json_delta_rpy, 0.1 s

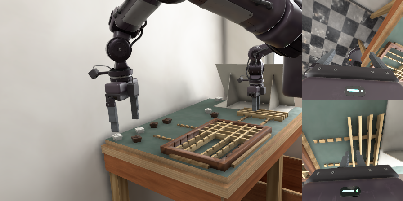R 424 -472 78, 0 0 -100, -1 -100 0, 22. L 476 372 237, 0 0 -100, 31 -95 0, 110. Base. Camera -97 867 462, 67 -71 -22, -74 -67 -8

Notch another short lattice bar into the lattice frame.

{"right": {"position": {"x": -1.0, "y": 0.9, "z": -8.8}}}
